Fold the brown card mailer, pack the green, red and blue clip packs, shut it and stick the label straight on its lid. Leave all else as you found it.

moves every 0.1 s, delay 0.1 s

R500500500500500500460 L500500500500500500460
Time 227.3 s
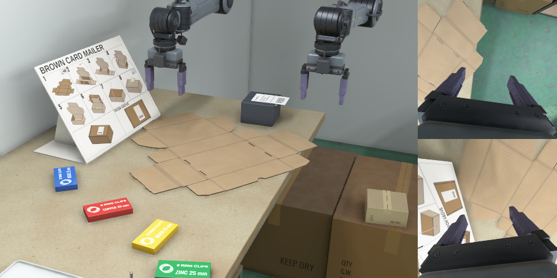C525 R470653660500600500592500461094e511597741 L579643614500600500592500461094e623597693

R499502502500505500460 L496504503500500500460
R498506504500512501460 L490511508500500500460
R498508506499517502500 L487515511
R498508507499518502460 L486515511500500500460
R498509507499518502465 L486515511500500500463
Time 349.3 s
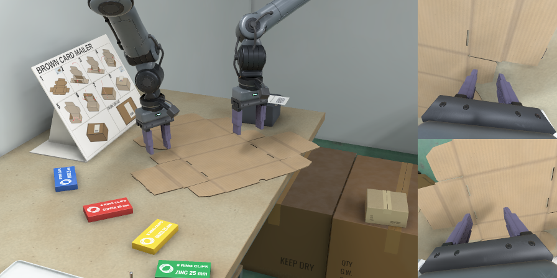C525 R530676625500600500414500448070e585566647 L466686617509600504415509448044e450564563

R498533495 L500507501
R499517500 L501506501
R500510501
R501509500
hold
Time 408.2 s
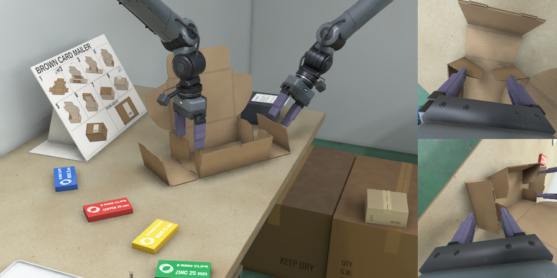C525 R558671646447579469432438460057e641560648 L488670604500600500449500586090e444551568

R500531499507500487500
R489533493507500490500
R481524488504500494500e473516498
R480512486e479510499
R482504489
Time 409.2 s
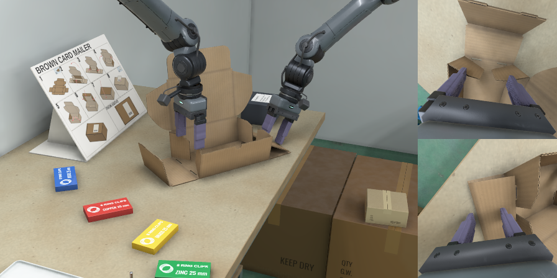C525 R548685640462589477423455454057e627569647 L489670604501600500449500586090e444551568

R500490499490500516500
R500486499491500516500
R498484499493500513500
R496484497495500509500
R493484495497500504500
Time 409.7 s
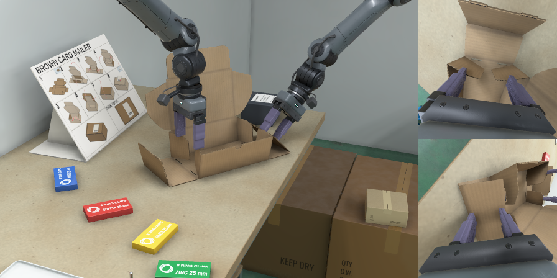C525 R547678639440571464439430463052e634569645 L488670604501600500449500586090e444551568

R490484493499500500500
R487486492500500499497
R486490491e497497504
R491494494500500500500
hold
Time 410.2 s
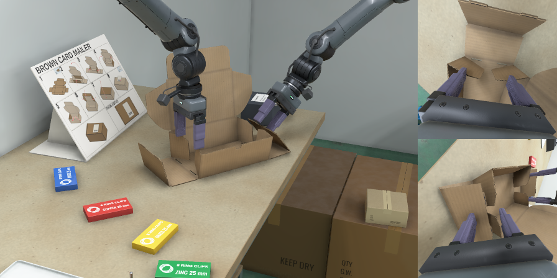C525 R541671636439570463440429464053e634567647 L488670604501600500449500586090e444551568

hold
hold
hold
hold
R503503501504500493540
R506506503508501487540
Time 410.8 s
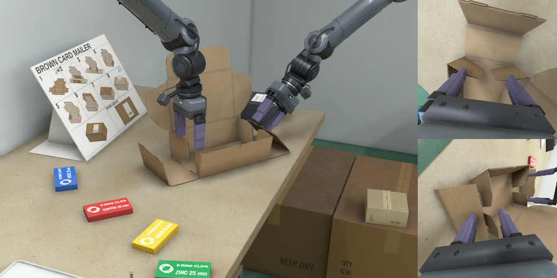C525 R541671636442574465437432463049e634566647 L488670604500600500449500586090e444551568

R506507503509501485540
R506507503509500485540
R504508503510500485528
R504510502510500484500
R504513501509500484500
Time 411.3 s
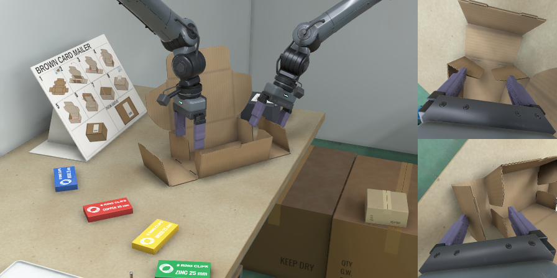C525 R544676637467592480420461454089e627566650 L488670604501600500449500586090e444551568

R503515502509500485500e470505501
R502521501509500485500e465509498
R500525500509500486500e464513492
R499520499506500491500e474511492
R500511499
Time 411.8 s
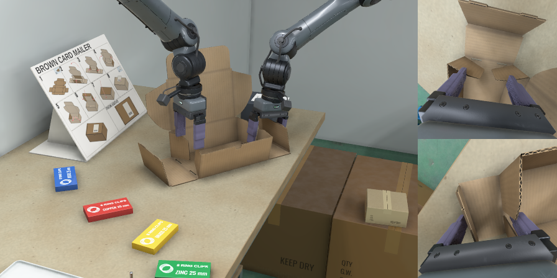C525 R544687638491599495414489450094e610571648 L488670604501600500449500586090e444551568

R501507500
R499504498
R497502498
R496502497
R493502495
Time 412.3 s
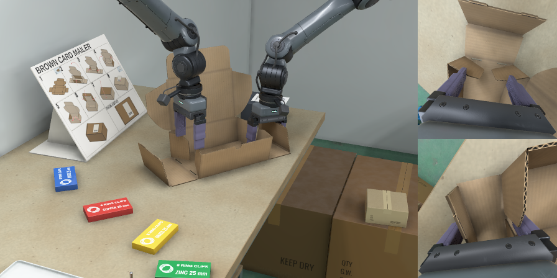C525 R544688638493600496414492450094e608572647 L488670604500600500449500586090e444551568

R492501494
R493499495
R497496498498500503500
R498493498497500504500
R497490498497500505500
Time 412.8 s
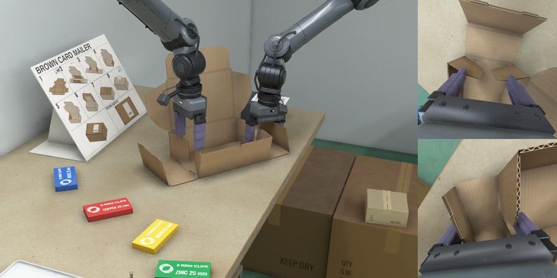C525 R543687637491599494414490450094e608572647 L488670604501600500449500586090e444551568

R497488498496500507500
R497488498496500507500
R498492498497500505500
hold
hold
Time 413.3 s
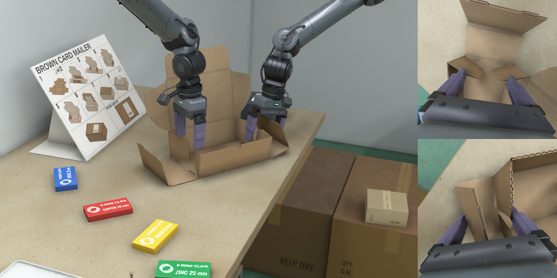C525 R542682637482598489416479450094e615570649 L488670604501600500449500586090e444551568

hold
R497493498497500504500
R496487497494500509500
R497485498493500512500
R497486497492500513500e522492502
R496486497491500514500
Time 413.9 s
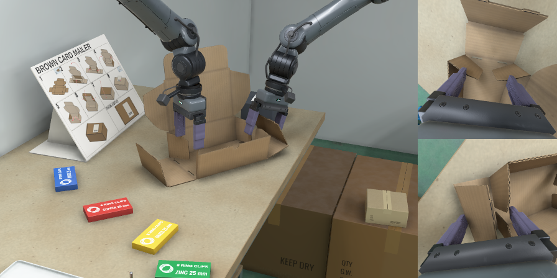C525 R541678636471594483419467452094e622568649 L488670604500600500449500586090e444551568

R495486497490500515500
R496488497490500516500
R496490497491500516500
R496490497491500515500
R495489497491500514476
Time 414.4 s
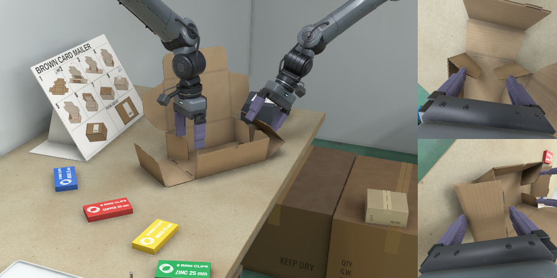C525 R539670635444576467435435461094e634566647 L488670604500600500449500586090e444551568

R495492497494500509500
R495496496498500504460
R498501498500500501460
R501507500500500499467
R504510502501500497500
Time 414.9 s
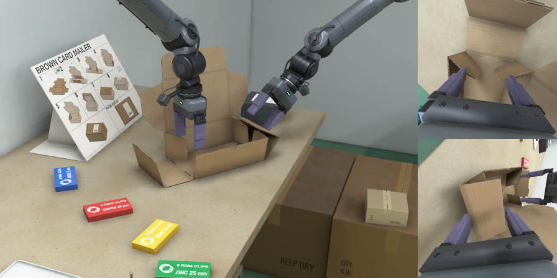C525 R538667634436567462442426466069e635567646 L488670604500600500449500586090e444551568

R504510502502500497500
R502507500
hold
hold
R507505503498501503512 L498503497
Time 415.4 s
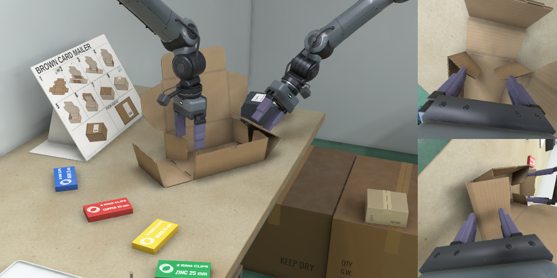C525 R540670636439570463440429464050e634567646 L488670604500600500449500586090e444551568

R516510508496501506514 L495503496
R518518510496501507500 L493503495
R514521508497500506500 L493504495
R507515503498500503500
hold
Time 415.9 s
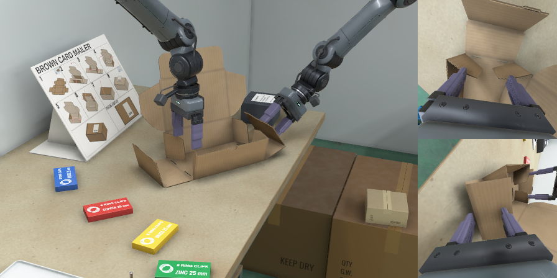C525 R547678639432561460447421469064e633571643 L486669603500600501449500586090e442550566

L499505497
hold
hold
hold
R496503497
R491505494e491503500 L499506497
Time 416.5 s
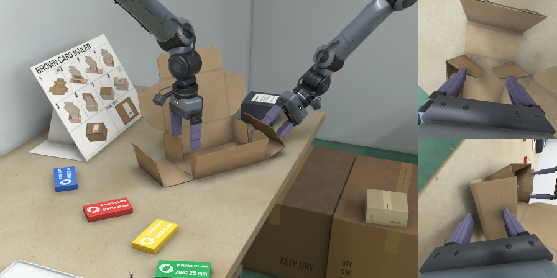C525 R547678639432561460447421470064e633571643 L486669603500600501449500586090e442550566

R489502493
R491496495500500500497 L499507497
R494490495501500498500
R494485495502500497492 L500508497
R493486495503500496500
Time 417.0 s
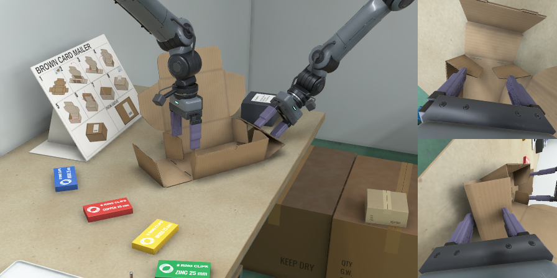C525 R542677637432562460446422469064e631571643 L486669603500600501449499586090e442550566

R492488494503500495486 L500508496
R490491493503500495500
R489493493502500496500
R492496495501500498500
hold
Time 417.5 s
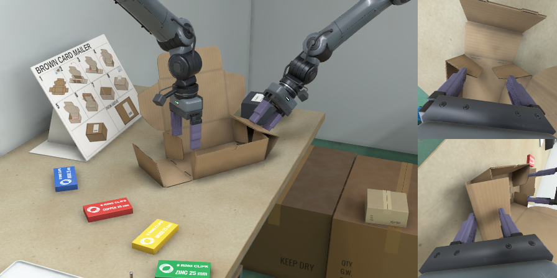C525 R538671634438570464439429465051e633568646 L486669603500600501449499586089e442550566

hold
hold
R492498494500500499504 L500508495499500500491
R484496490501500498506
R480497488504501496500
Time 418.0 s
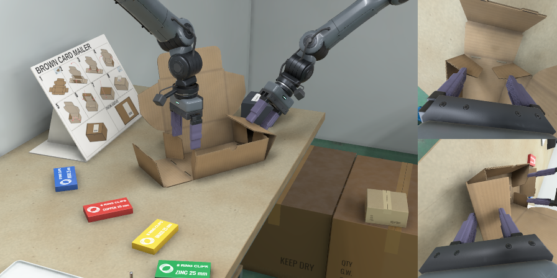C525 R534670632440572465438430464050e631569646 L486669603500600501449499586087e443550566

R483500489506502493500e486502503 L500507494
R487502493509503491500
R491504497512503489500
R494504498513503488500
R495504499513503488500
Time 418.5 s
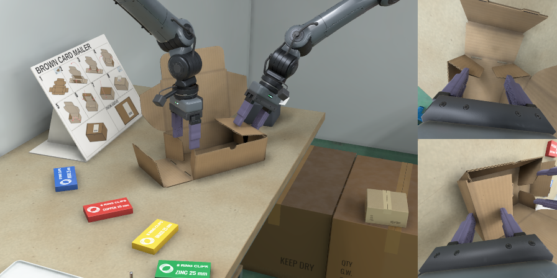C525 R527671629454587482425451456057e623570647 L486670603500600501449500586080e443550566

R497505500513502487500
R498505501512502487500
R499504501508502492500
hold
hold
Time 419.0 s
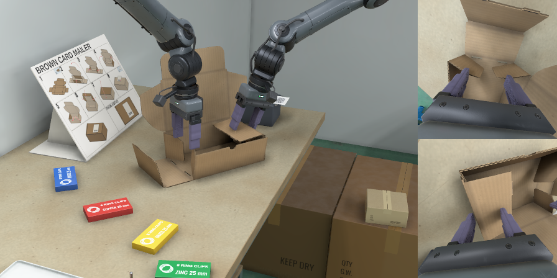C525 R526671630468595498417471452057e615571647 L486670603501600501449500586079e443550566

R499506502507501495500e486502499 L500507495499500500494
R498508503514502492496e476505497
R497510505517503493500 L499507495
R499513506518502494500
R499514507518502496500
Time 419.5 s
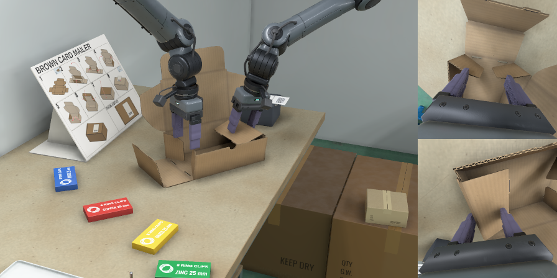C525 R525673631476596516414487450057e609573646 L486670603501600501449500586080e443551566

R499514506516501498500
R499513506513501502495
R500514506510500505500
R501515503506500504500
R502514502
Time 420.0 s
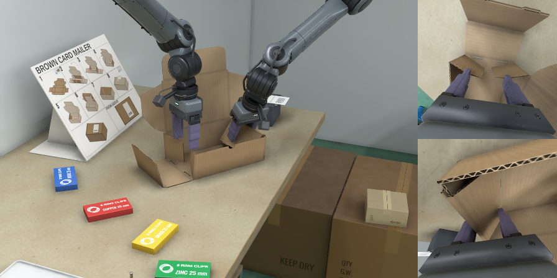C525 R524681634476588540413499450049e600575643 L486670603501600500448500586073e443551566

hold
R502503500
hold
hold
hold
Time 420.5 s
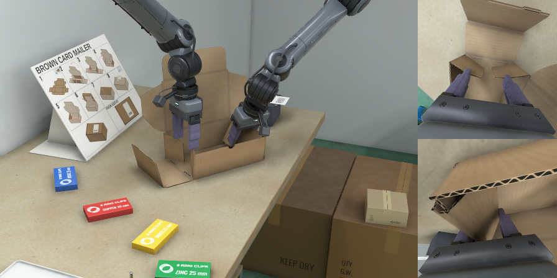C525 R525683635476588540413499450048e600576643 L486670603501600501448500586072e443551566

hold
R503502501500499500487e498497502 L500506496499500500495
R505503503500499499474e499496503
R506503504
R507503504500500500460
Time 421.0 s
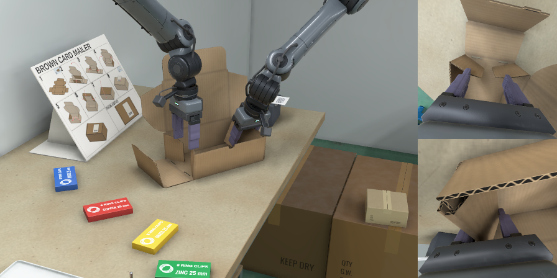C525 R526684636476588540414500449048e600575644 L486670602501600500448500586067e443551566

R506502503500500500460
R505502502500500500466
hold
hold
L501505497500500501500
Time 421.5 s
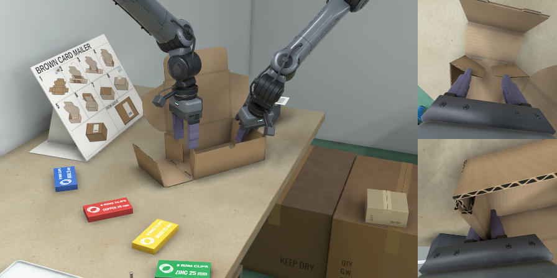C525 R527684637473588539414496449017e601573645 L486670602501600500448500586067e443551566

hold
hold
R502502500
R502501500
R502500500
hold
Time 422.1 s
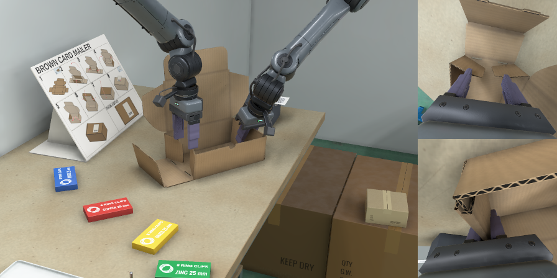C525 R528684637473588539414497449017e601574645 L486670603500600500448500586067e443551567

R502501500
hold
hold
R502501500500500499500
R503500501499500500500
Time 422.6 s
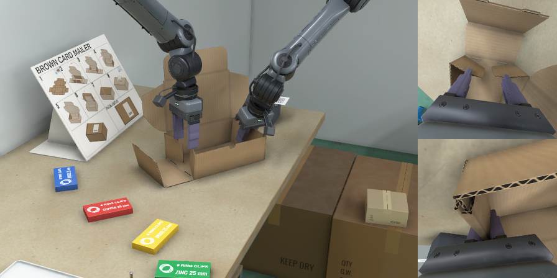C525 R528684637474588539414497449017e602573645 L486670603500600500448500586067e443551567

R502500501499500501500
R503500501499500502500
hold
hold
hold
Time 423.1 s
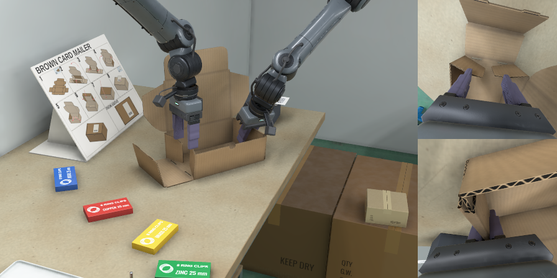C525 R528684637473588539414496449014e602573645 L486670602500600500448500586067e443551567

R501500501499501501500
R501500501500501500500
R501501501501501499500
R501501501501501498500
hold
hold
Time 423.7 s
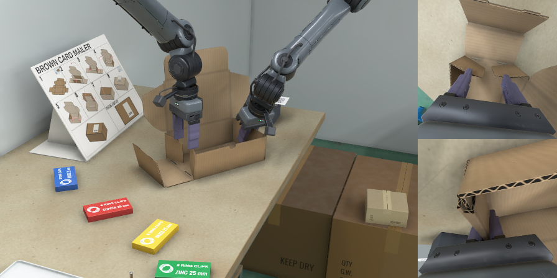C525 R528684637475588540414498449014e602574645 L486670602500600500448500586067e443551567

R501505501500501499507
R501509501
R501513500
R501517500
R501518500 L500505496
R501515500500500500507
